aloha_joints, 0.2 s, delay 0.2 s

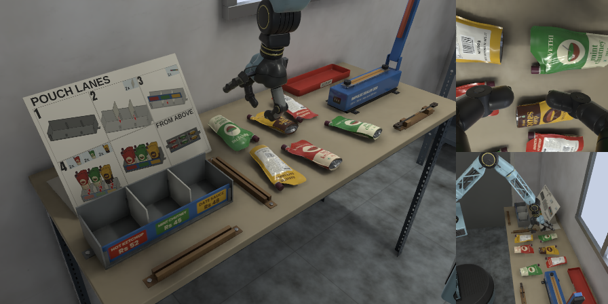R joints 8 41 -9 104 14 26 -14, 738 -184 125, 16 -4 -99, 96 -23 16, 37, tips 0 -33 160, 30 124 158, 0 26 159, -30 124 157. Torso joints 580. Base. Camera 197 632 642, 52 -64 -56, -78 -63 0
[0.148, 0.715, -0.158, 1.821, 0.247, 0.462, -0.239, 0.24, 0.000, -0.033, 0.160, 0.030, 0.124, 0.158, 0.000, 0.026, 0.159, -0.030, 0.124, 0.157, 0.580, 0.000, 0.000, 0.000]

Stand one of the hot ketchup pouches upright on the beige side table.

[0.254, 0.740, -0.154, 1.778, 0.265, 0.476, -0.344, 0.25, 0.000, -0.032, 0.158, 0.030, 0.125, 0.157, 0.000, 0.028, 0.160, -0.030, 0.125, 0.157, 0.580, 0.000, 0.000, 0.000]
